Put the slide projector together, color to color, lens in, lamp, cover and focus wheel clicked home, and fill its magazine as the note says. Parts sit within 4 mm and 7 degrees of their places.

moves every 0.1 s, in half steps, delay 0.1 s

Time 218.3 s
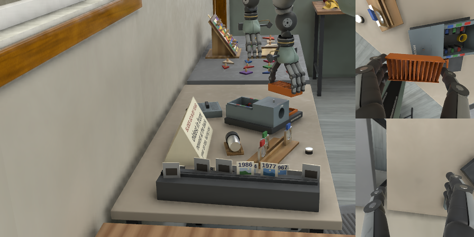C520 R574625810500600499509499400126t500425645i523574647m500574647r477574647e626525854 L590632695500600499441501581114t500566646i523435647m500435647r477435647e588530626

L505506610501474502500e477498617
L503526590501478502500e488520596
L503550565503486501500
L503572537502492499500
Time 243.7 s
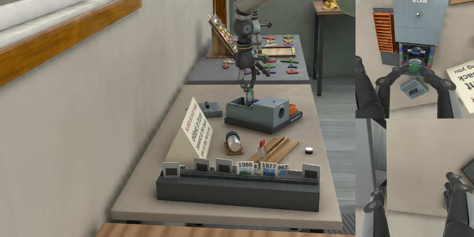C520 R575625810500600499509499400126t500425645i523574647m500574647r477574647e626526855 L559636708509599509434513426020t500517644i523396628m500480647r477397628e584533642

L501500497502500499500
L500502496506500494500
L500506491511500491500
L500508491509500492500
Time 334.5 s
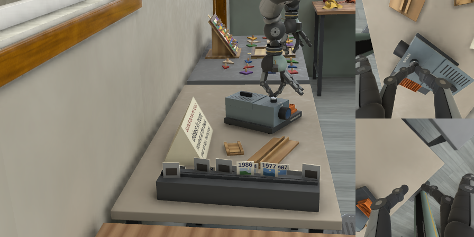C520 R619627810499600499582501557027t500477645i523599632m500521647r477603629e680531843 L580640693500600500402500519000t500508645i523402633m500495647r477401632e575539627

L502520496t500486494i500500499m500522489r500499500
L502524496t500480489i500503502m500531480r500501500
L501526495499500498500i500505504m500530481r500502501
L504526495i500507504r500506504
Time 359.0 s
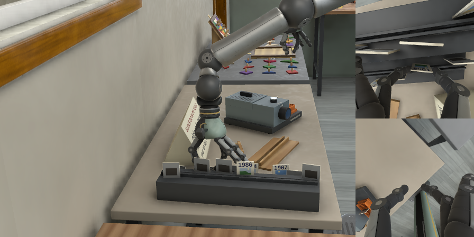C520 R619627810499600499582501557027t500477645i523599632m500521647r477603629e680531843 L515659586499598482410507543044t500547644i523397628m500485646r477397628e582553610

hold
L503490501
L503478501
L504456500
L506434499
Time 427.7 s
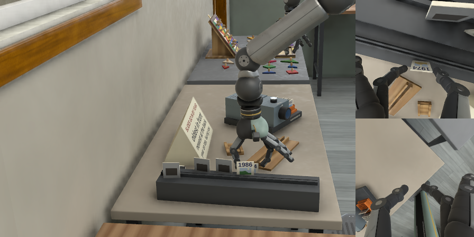C520 R619627810499600499582501557027t500477645i523599632m500521647r477603629e680530843 L548659588507600500401507507056t500550645i523397628m500477646r477397628e600540578

hold
Lt500496500m500504501
Lm500507499
Lm500507499
Lm500508498
Lm500507498
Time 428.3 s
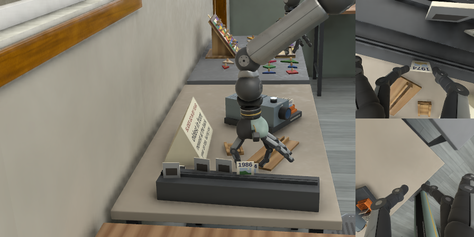C520 R619627810499600499582501557027t500477645i523599632m500521647r477603629e680530843 L548659588507600500401507507048t500547645i523397628m500482646r477397628e600540578

Lt500498500m500508498
Lt500496499m500508497
Lt500495498m500508497
Lt500493498
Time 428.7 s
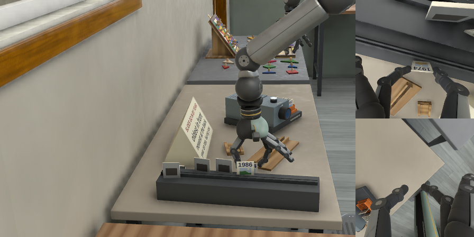C520 R619627810499600499582501557027t500477645i523599632m500521647r477603629e680530843 L548659588507600500401507507044t500548645i523397628m500486645r477397628e600540578

Lt500491499
Lt500490500
hold
hold
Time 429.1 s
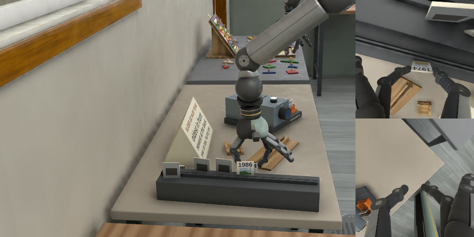C520 R619627810499600499582501557027t500477645i523599632m500521647r477603629e680530843 L548659588507600500401507507044t500546644i523397628m500485645r477397628e600540578

L503492501
L503480501
L502458499
L503436501
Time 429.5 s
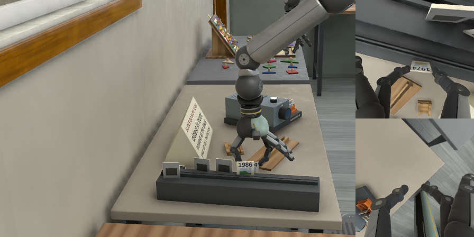C520 R619627810499600499582501557027t500477645i523599632m500521647r477603629e680530843 L548658588507600500401507507043t500545644i523397628m500484646r477397628e600539577

L504416507500498500500
L508406518500496500500
L516416539500492500500
L522436563498488501500e509474492
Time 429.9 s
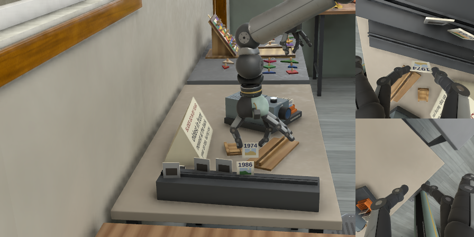C520 R619627810499600499582501557027t500477645i523599632m500521647r477603629e680530843 L549641589507600500400507506043t500545644i523397628m500484646r477397628e605531572

L530460589498484501500e497480502
L536478608499482503500
L539486616498478504500
L542492619498478504500
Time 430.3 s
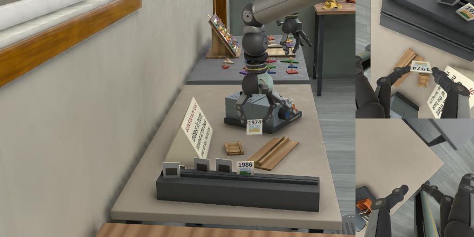C520 R619626810499600499582501557027t500477645i523599632m500521647r477603629e680531843 L555631608505600500400505495043t500545644i523397628m500484646r477397628e606527571

L543492620499478503500e457496538
L541492620500476504500e450492549
L540490618500476504500
L542490619499476503500
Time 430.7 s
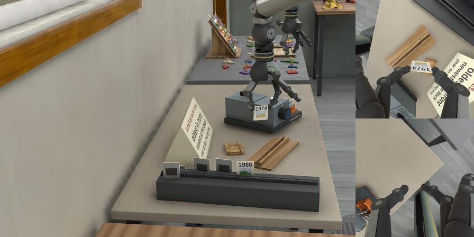C520 R619627810499600499582501557027t500477645i523599632m500521647r477603629e680531843 L564629634501600498403501477043t500545644i523397628m500484646r477397628e597527579

L543492620499476503500
L542492621500476504500e438490602
L540492618500478504500e442476609
L540490618499478503500e449480621
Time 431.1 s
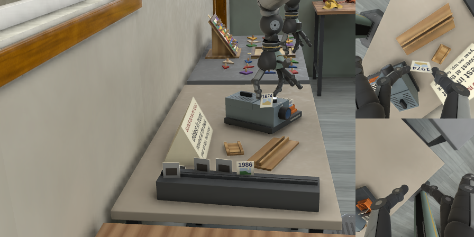C520 R619627810500600499582501557027t500477645i523599632m500521647r477603629e680531843 L572628660499600497408497460043t500545644i523397628m500484646r477397628e584526598

L541490620499476503500e458476632
L541492617498476504500e468484633
L541490617499476505500e482486637
L541492617500478504500e496482638
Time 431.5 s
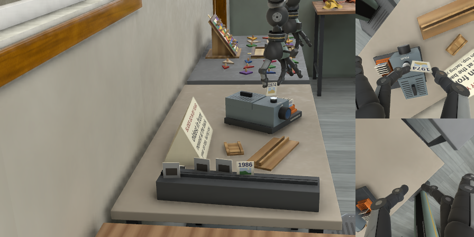C520 R619627810499600499582501557027t500477645i523599632m500521647r477603629e680531843 L580626686496600494417493445043t500545644i523397628m500484646r477397628e575522627

L541492617500478504500e506484632
L538494612500478504500e519482630
L535512597499482503500e525500620
L529532578499486503500e522522591
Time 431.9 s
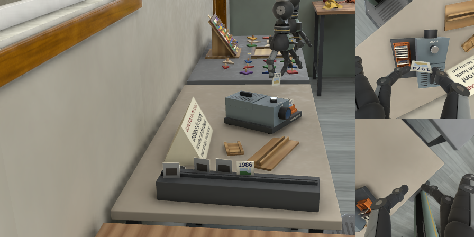C520 R619627810499600499582501557027t500477645i523599632m500521647r477603629e680531843 L589625712493599492428490432043t500545644i523397628m500484646r477397628e576518657

L521558553501490502500
L510572529501494502500e508564539
Re497494502 L503570510e505564520
L503560501
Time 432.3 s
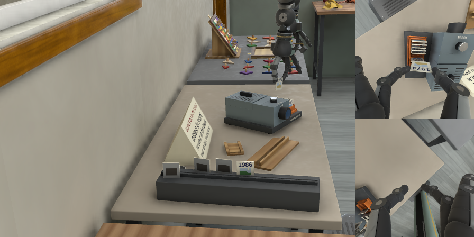C520 R619627810499600499582501557027t500477645i523599632m500521647r477603629e680531843 L593636726493599490434488426043t500545644i523397628m500484646r477397628e580527673

L502536496
L503516498
hold
hold
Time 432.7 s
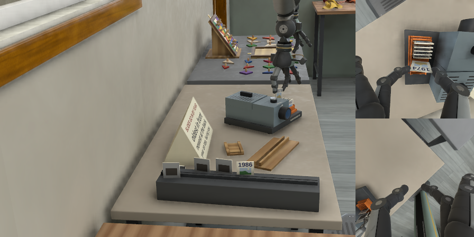C520 R619627810500600499582501557027t500477645i523599632m500521647r477603629e680531843 L593645726492599491434488426043t500545644i523397628m500484646r477397628e581534674

hold
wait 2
L502498496
L501498495
hold
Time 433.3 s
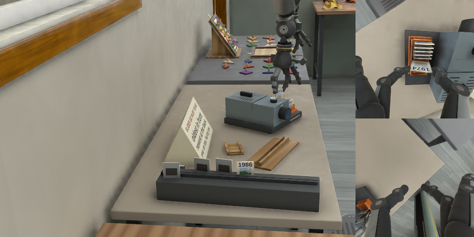C520 R619627810499600499582501557027t500477645i523599632m500521647r477603629e680531843 L593646726492599491434488426043t500545644i523397628m500484646r477397628e581534674

hold
hold
L496502500501500497500
L491504500
L495508499499500498500
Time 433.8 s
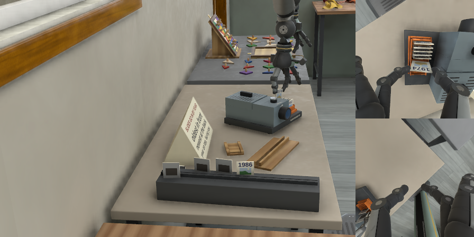C520 R619627810499600499582501557027t500477645i523599632m500521647r477603629e680531843 L592646726493599491434489426043t500545644i523397628m500484646r477397628e580534674

L501512497
L504510500
L503506501502500499500
L501506497509500495500
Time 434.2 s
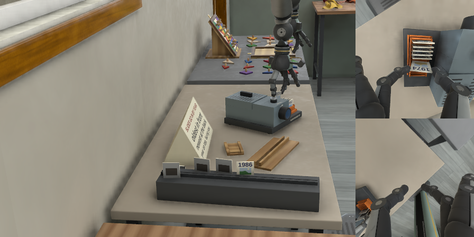C520 R619627810499600499582501557027t500477645i523599632m500521647r477603629e680531843 L591648726494599490434489426043t500545644i523397628m500484646r477397628e581536674

L497510490515500489500
L493514488515500487500
L494518490514500488500
L496516493511500491500
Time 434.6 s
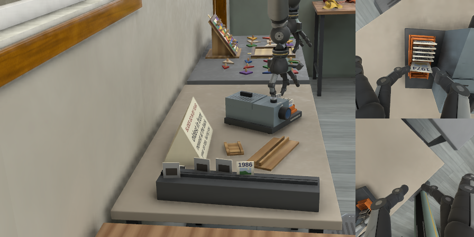C520 R619627810499600499582501557027t500477645i523599632m500521647r477603629e680531843 L591651725501600499433500426043t500545644i523397628m500484646r477397628e578538666

L500514496506500494500
hold
hold
L501498497
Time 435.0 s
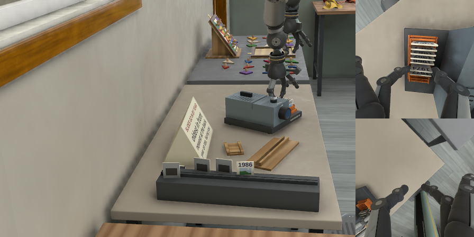C520 R619627810499600499582501557027t500477645i523599632m500521647r477603629e680531843 L591654725506600504433507426043t500545644i523397628m500484646r477397628e577541662

hold
Lt500510500m500495500
Lt500514498m500496499
Lt500514498m500496499
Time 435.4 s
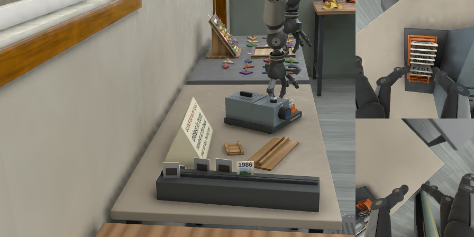C520 R619627810499600499582501557027t500477645i523599632m500521647r477603629e680531843 L590654725506600504433507426045t500546644i523397628m500483646r477397628e577541661

Lt500506499m500494500
Lt500498501m500496501
Lt500492502
Lt500494502m500500501
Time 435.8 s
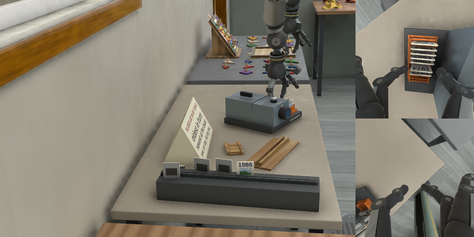C520 R619627810499600499582501557027t500477645i523599632m500521647r477603629e680531843 L590654725506600504433506426062t500557643i523397628m500477645r477397628e577541662

hold
hold
hold
L502492499
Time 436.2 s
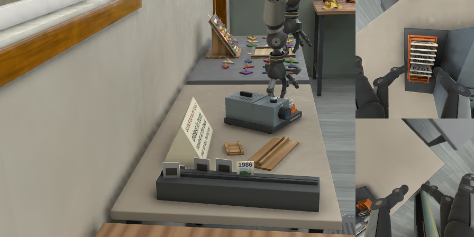C520 R619627810499600499582501557027t500477645i523599632m500521647r477603629e680531843 L590654725506600504433506426056t500551645i523397628m500477646r477397628e577541662

L502484499
L501466497
L500448493500498500500e495460491
L498434480500494500500
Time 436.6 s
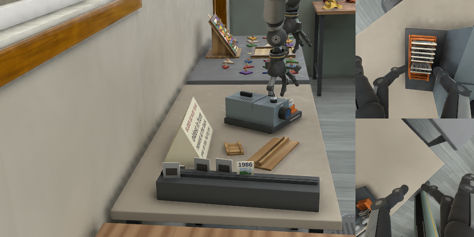C520 R619627810499600499582501557027t500477645i523599632m500521647r477603629e680531843 L590650725506600504433507426056t500551645i523397628m500477646r477397628e576539661

L493432467500486500500
L484442444500476500500
L474458423500468500500
L470478402500458500500
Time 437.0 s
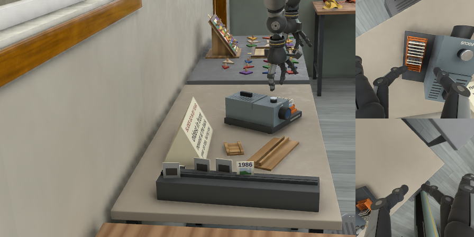C520 R619627810499600499582501557027t500477645i523599632m500521647r477603629e680530843 L588636718505600504442506419056t500551645i523397628m500477646r477397628e574529651

L466494388500450500500e501494384
L464502380500446500500e510498381
L463504378500446500500e520502382
L461504379500446500500e529498385
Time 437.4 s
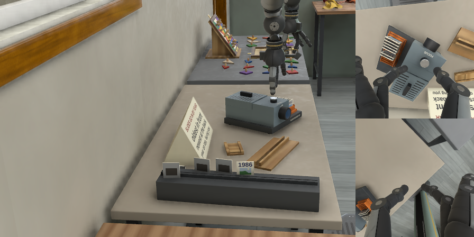C520 R619627810500600499582501557027t500477645i523599632m500521647r477603629e680531843 L581634695503600506474507404056t500551645i523397628m500477646r477397628e575528626

L463504378500446500500
L461504379498448501500
L463506378498448501500
L462504381500448500500e553498412
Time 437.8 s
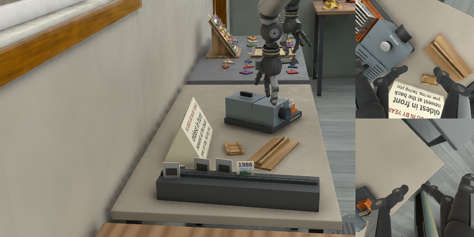C520 R619627810499600499582501557027t500477645i523599632m500521647r477603629e680530843 L572635668500600507516507401056t500551645i523397628m500477646r477397628e583528600

L461504379500448500500
L461504379500448500500
L463506378498448501500
L461504379498446501500
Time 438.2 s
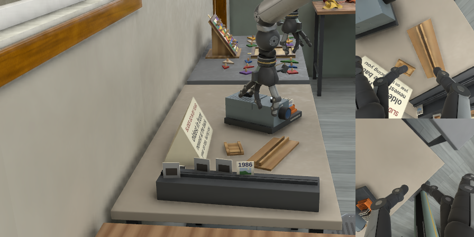C520 R619627810499600499582501557027t500477645i523599632m500521647r477603629e680530843 L564636643497600507553507416056t500551645i523397628m500477646r477397628e596529581

Re496500500 L462504381500446500500e545502458
L462504381500446500500e539500468
L462502381498446501500e532502475
L463502383498446501500
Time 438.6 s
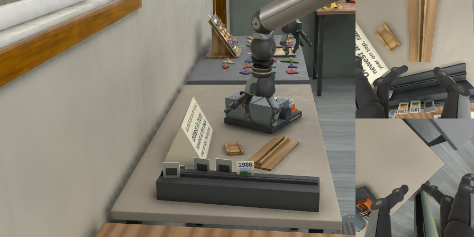C520 R619627810499600499582501557027t500477645i523599632m500521647r477603629e680531843 L555638616495600505583507445056t500551645i523397628m500477646r477397628e607530571

L464504385498448501500
L467508397498454501500
L471508413498462501500
L479508436498472501500
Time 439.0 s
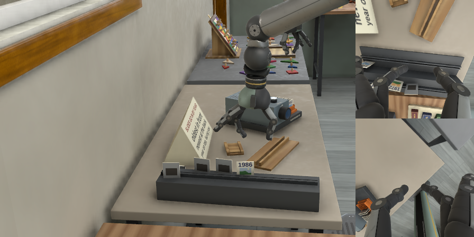C520 R619626810499600499582501557027t500477645i523599632m500521647r477603629e680531843 L546639592493600503598507481056t500551645i523397628m500477646r477397628e612531567

L487508457500482500500
L494506478500490500500
L498504492
L502502499
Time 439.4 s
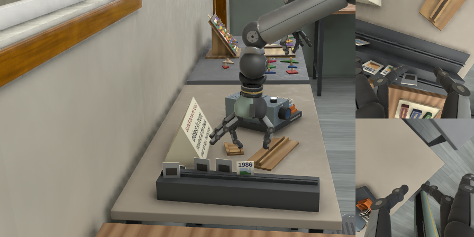C520 R619627810499600499582501557027t500477645i523599632m500521647r477603629e680531843 L542641581494600502600506496056t500551645i523397628m500477646r477397628e611533568

L503500501498500501500
hold
hold
hold
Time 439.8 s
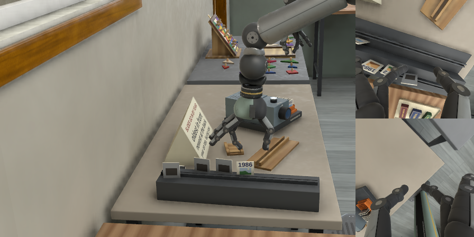C520 R619627810499600499582501557027t500477645i523599632m500521647r477603629e680531843 L542642581493600501600507497056t500551645i523397628m500477646r477397628e611533568

hold
L504498502
hold
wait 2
B502503495
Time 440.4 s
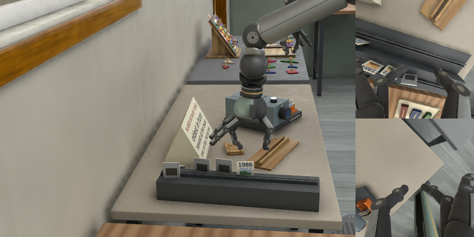C520 R619627810499600499582501557027t500477645i523599632m500521647r477603629e680531843 L542642581493600501600507497056t500551645i523397628m500477646r477397628e611533568

B508510482
L500500500 B516520465
B523528450
B528533442
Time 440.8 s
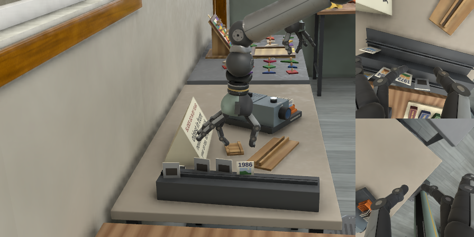C520 R623627811499600499586501551027t500477645i523599632m500521647r477603629e684531839 L530641588493600501599507489056t500551645i523397628m500477646r477397628e600533569

B528533442
B524529448
B518522460
B510512478
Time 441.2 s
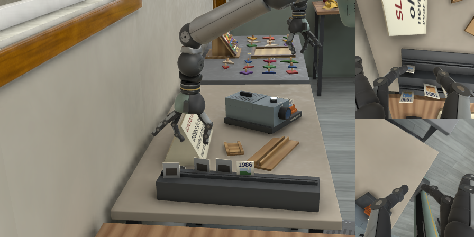C520 R627626808500600500593500536027t500477645i523599632m500521647r477603629e695531827 L498643604494600503596506473056t500551645i523397628m500477646r477397628e565533575

hold
hold
hold
hold
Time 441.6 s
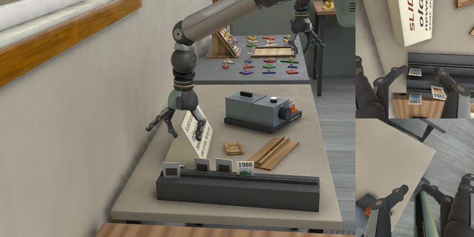C520 R630626808499600500594501534027t500477645i523599632m500521647r477603629e698531823 L496641607493600502595507471056t500551645i523397628m500477646r477397628e558533576

hold
hold
hold
L504496500
